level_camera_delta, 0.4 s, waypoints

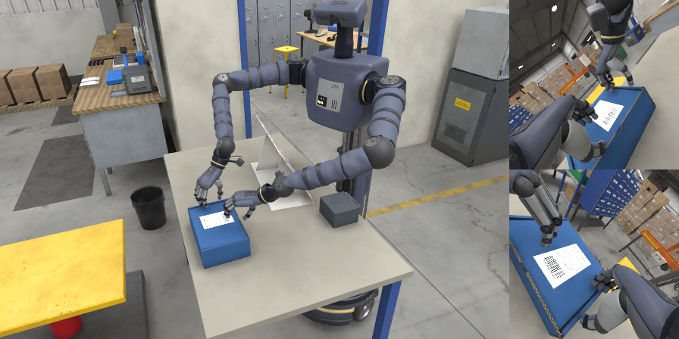R -204 801 1115, 0 100 0, -72 0 -69, 54, tips 15 12 125, 21 81 125, 4 82 125, -12 82 122, -28 84 109. L -98 778 993, -36 93 7, 91 37 -18, 42, tips 16 -18 124, 21 -75 126, 4 -75 125, -13 -75 121, -27 -78 109. Base. Camera 1720, -2 51 86, 100 5 0

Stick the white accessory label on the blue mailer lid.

R501509499500500500500t500500500i500500500m500501500r500500500l500500500 L500500501500500500499t500500500i500499500m500500500r500501500l500501500 B500500500
